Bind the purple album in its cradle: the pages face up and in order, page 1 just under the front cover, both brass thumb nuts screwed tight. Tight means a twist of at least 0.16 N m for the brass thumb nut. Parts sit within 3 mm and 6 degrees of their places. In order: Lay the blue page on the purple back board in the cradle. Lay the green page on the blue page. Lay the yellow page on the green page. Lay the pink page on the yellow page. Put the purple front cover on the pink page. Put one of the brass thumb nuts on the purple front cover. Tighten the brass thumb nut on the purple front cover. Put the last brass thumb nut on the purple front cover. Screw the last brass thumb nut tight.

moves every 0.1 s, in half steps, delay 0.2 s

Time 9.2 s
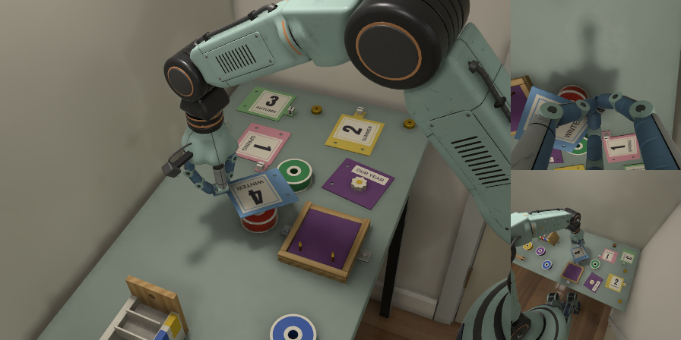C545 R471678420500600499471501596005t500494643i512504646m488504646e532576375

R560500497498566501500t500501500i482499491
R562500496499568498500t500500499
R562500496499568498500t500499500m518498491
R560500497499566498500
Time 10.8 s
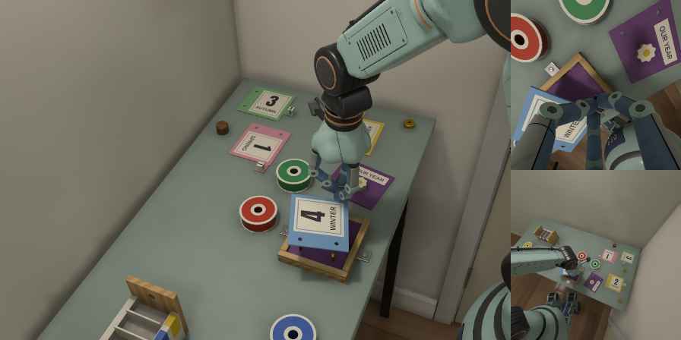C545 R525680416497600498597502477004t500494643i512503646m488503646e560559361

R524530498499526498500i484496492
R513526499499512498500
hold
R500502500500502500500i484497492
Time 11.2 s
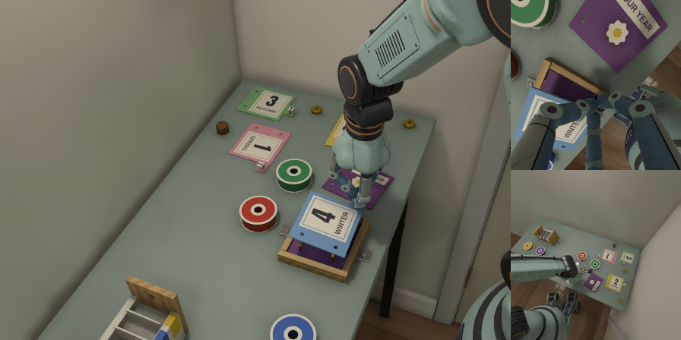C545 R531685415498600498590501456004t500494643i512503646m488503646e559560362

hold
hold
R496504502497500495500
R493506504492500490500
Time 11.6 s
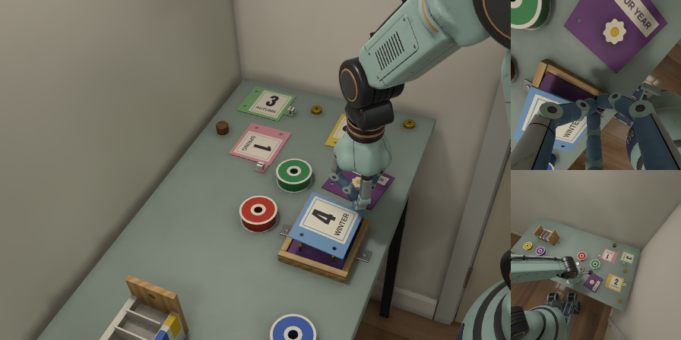C545 R531685415497600498589501455004t500494643i512504646m488503646e559560362

R492508507492500489500m516497491
R496508505492500489500
R496508502493500492500
R498506501495500496500
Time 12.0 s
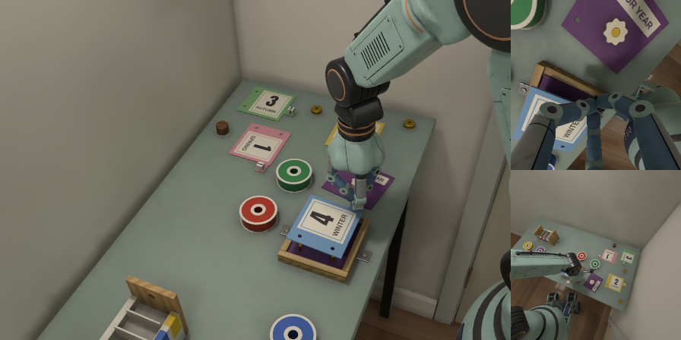C545 R530687416505600492589492455004t500494643i512504646m488504646e555562367

R500506500498500496500
R500508500
R500508500
R500506500
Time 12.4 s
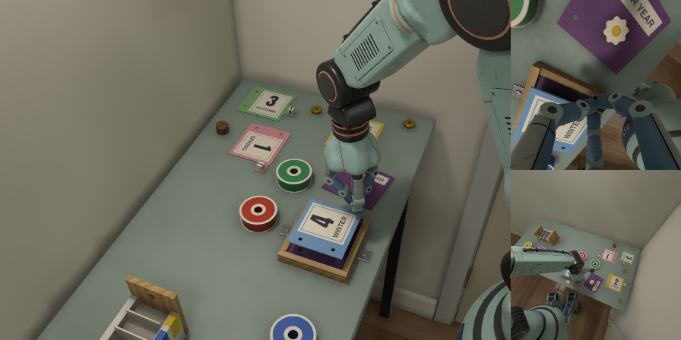C545 R530689416508599490589488456004t500494643i512504646m488504645e553563370

R500508500i483497492
R500512500
R500512500m517497492
R500512500t500503498i483497491
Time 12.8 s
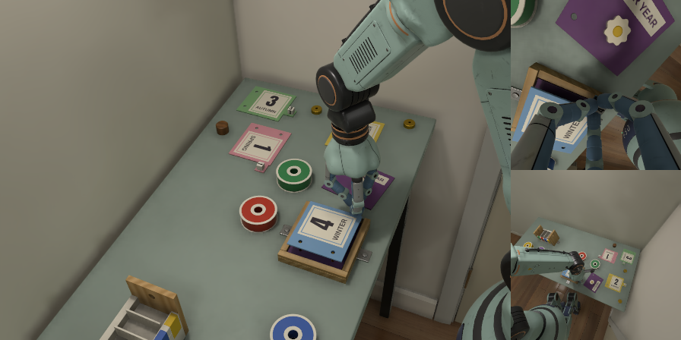C545 R530690416508599490589488456004t500494643i511504646m488504645e553563370

R500512500
R500512500
R500512500
R500512500
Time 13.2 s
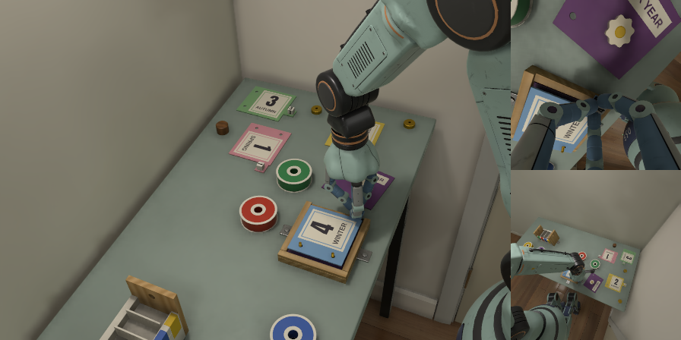C545 R530693416508599490589488456004t500494643i511504646m488504646e551564372

hold
Rt500503499
hold
hold
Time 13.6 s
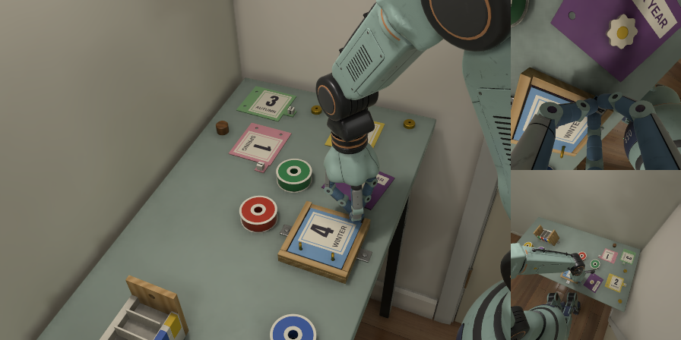C545 R530694416508599490589488456004t500495643i511504646m488504646e550565373

Rt500501499i491499496m509498496
R500500500t500500499i499500500m501500500
R500498500t500498500i502501500m498501500
R500496500t500496500i503502500m497502500
R500490500t500489502i507505500m493505500
R499480503500498500500t500488502i507506500m493506500
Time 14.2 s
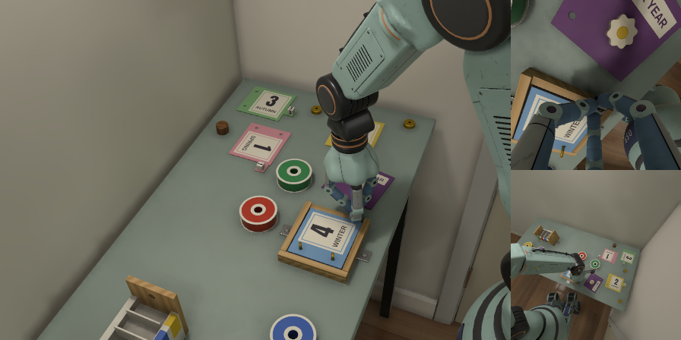C545 R530694416508599490589488456007t500493643i513505646m486505646e551565373

R497460511499492503500t500490502i505505500m496505500
R493444524499482503500t500494502i502503501
R487448546498462505500t500496501
R478460564498442505500t500498501
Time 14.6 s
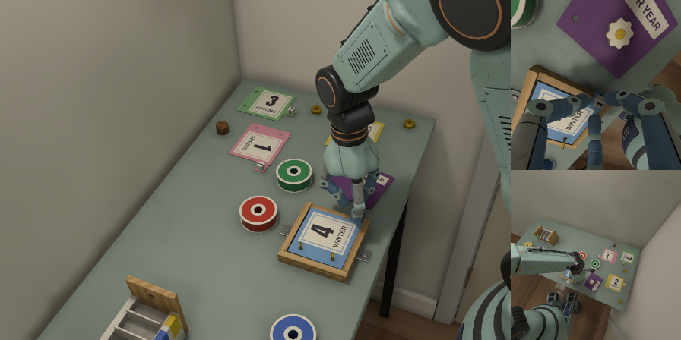C545 R530688418507599490591489460027t500480645i520510646m480511646e554563370

R477476574498434505500
R477488574499434507500
R479496573498434508500
R478498572499432507500
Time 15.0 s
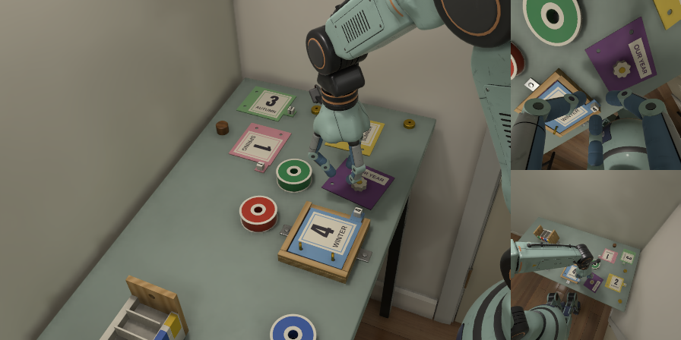C545 R526680430507599491600492495029t500478646i520511647m480511646e552564374

R476500573499432507500
R478500572501432506500
R479500573501432506500
R478500572501434506500
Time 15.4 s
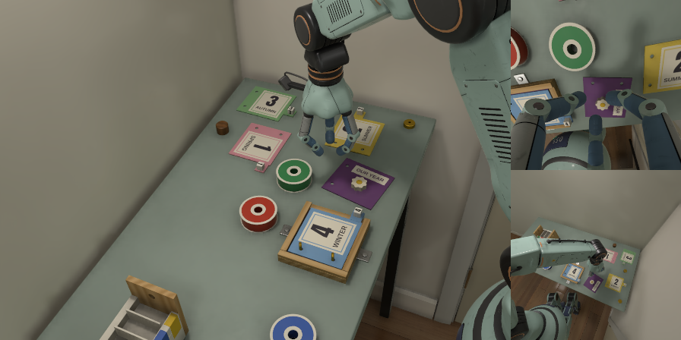C545 R521680446505600493590498544029t500478647i520511647m480511646e548570384

R478502572501434506500
R478502572501434506500
R478500572501432506500
R476500573503432505500
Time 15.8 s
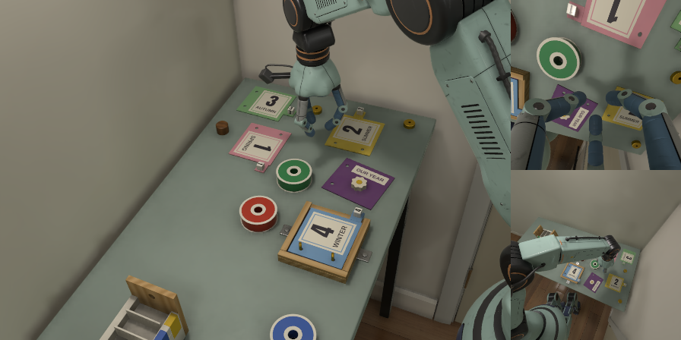C545 R516680464504600495552502585029t500478647i520511647m480511646e545579397

R478500572503434505500
R479502573502432504500
R479506573502432504500
R478512572502434504500
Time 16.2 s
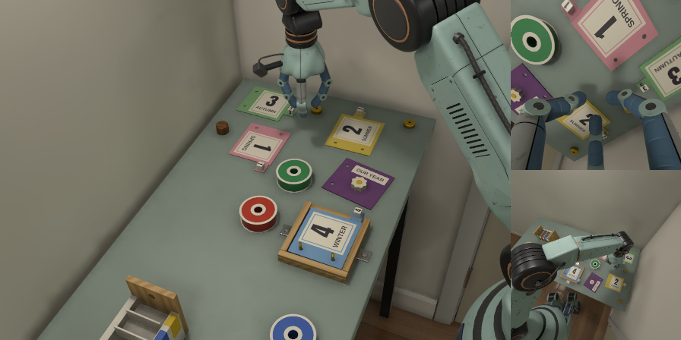C545 R511680480502600497503503600029t500478647i520511647m480511646e542589408

R480520563504442503500
R483528553504452503500
R489534534504468503500
R493536517501484502500
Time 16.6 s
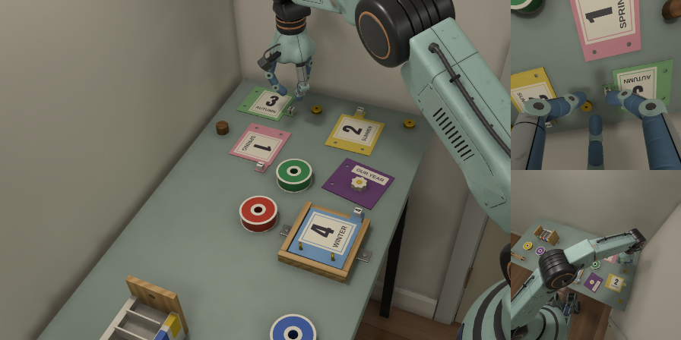C545 R507683495501600498458502591029t500478647i520511647m480511646e541603419

R497522506501494502500
hold
R502500499
hold
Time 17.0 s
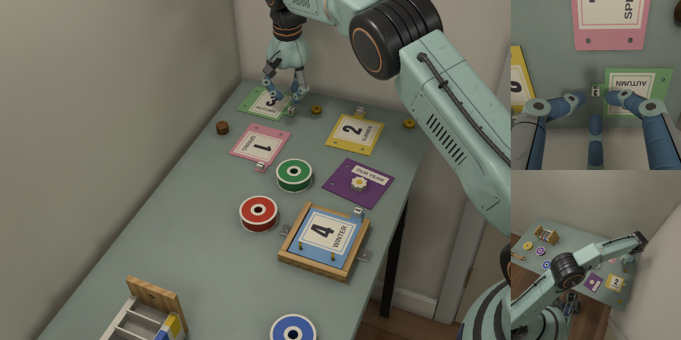C545 R506689499500600499448501585029t500478647i520511647m480511646e540607421

R500502500
R500510500
R500522500
R500530500
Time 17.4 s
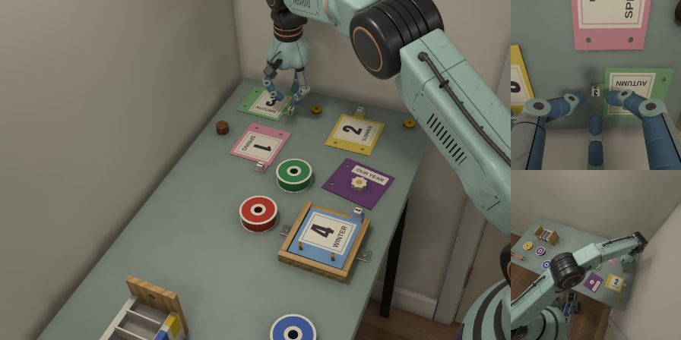C545 R506689498500600499448500585029t500478647i520511647m480511646e540607421

R500532500
R500528500
R500522500
R500516500
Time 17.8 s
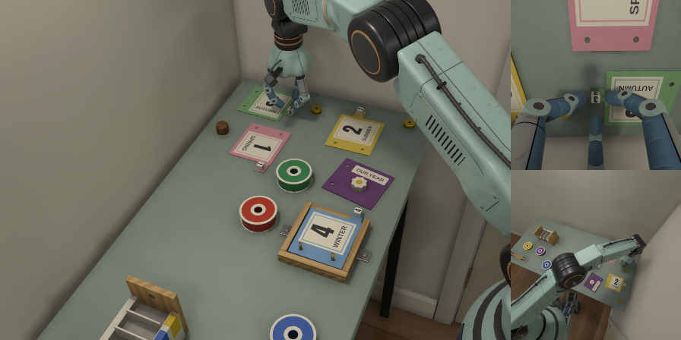C545 R506696498500600499448501585029t500478647i520511647m480511646e539610422

R500510500
hold
hold
hold
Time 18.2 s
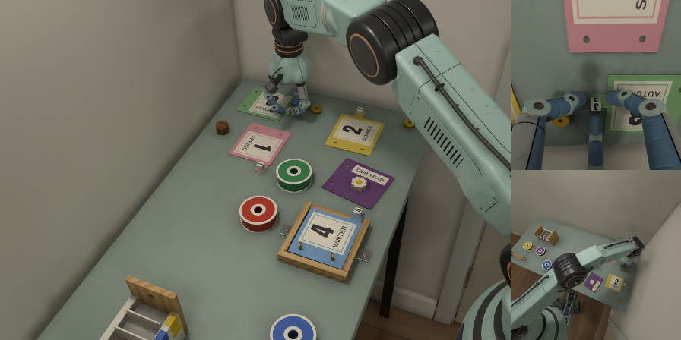C545 R506699498500600499448501585029t500478647i520511647m480511646e539611422

Rt500505500i495497500m503498501
hold
Rt500505500i495497500m504498500
Rt500505500i495497500m505497500
Rt500505500i495497500m505497500
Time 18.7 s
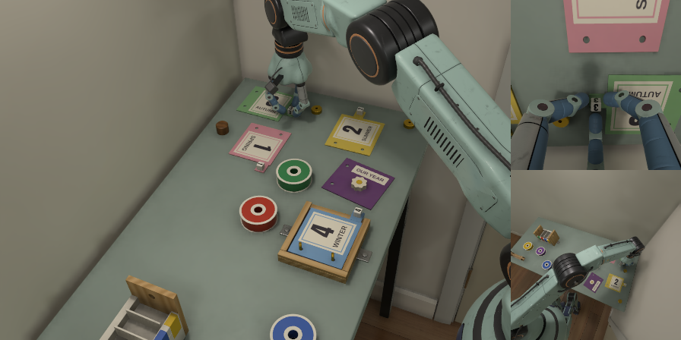C545 R506699498500600499448500585021t500482647i516509647m483510647e539610422

Rt500505500i495497500m505498500
Rt500499500i499500499m505497500
R500502500m505497500
Rt500504498i495496497m503498498
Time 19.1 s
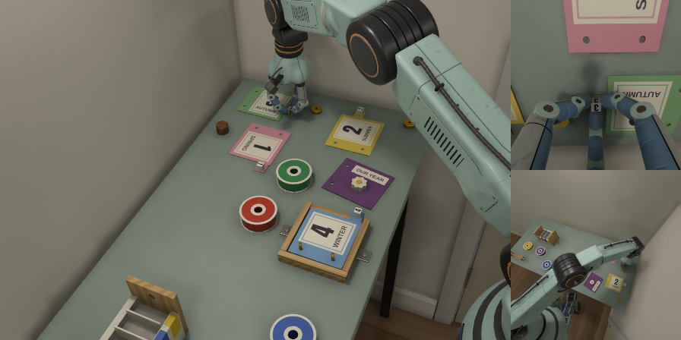C545 R506699498500600499448500585013t500486647i513508648m488507647e539610422

Rt500509497i489493495m508496495
Rt500512495i486492493m510494493
hold
R500494500i487492493
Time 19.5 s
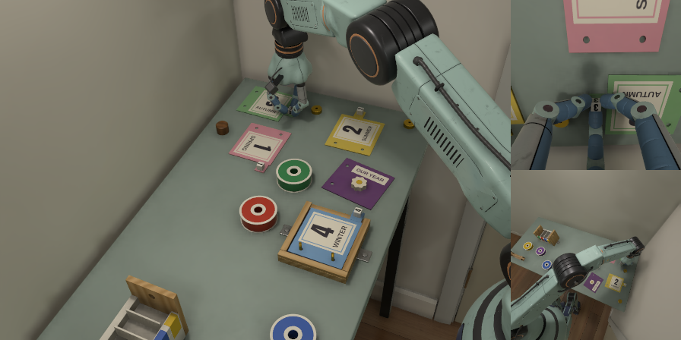C545 R506699498500600499448500585010t500486647i512507647m490506646e539611422

R500484500
R501466497m510495495
R501448493
R506434474500488500500
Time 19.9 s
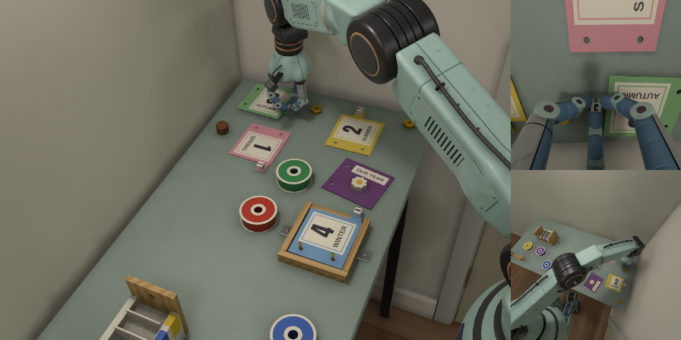C545 R506695498500600500448500585010t500487647i511508647m490505646e540609422

R514426447500470500500
R523436421500456500500
R526462401500444500500i487491492m511495494
R527484392497436499500t500511495i485490491m512494493
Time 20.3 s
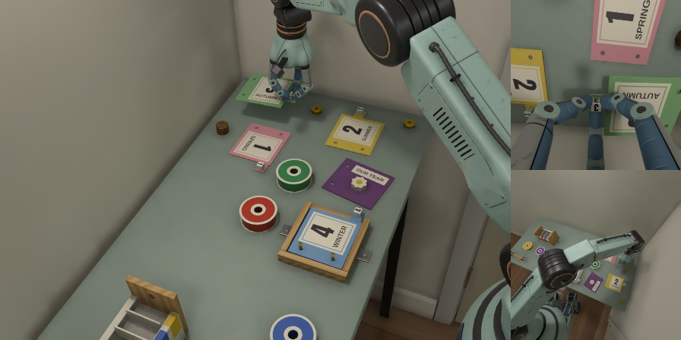C545 R509681488499600500432500573010t500487647i511508647m490505646e542592411

R530494388497434499500t500512494i484489490m513493492
R532498389498436501500t500513494i483488490m514493492
R532500389498436501500
R528502389500436500500
